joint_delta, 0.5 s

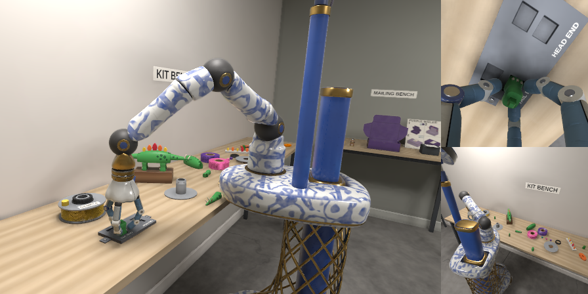R joints -61 55 -23 83 24 45 -133, 442 391 30, 4 -1 -100, -96 27 -4, 32, tips 0 -27 144, 20 11 144, -19 11 144. Torso joints 589. Base. Camera 30 1058 434, 19 -96 -20, -98 -21 6

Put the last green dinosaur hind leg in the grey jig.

R498489498502495509503507t500500502i504502501m496503502 B500500500
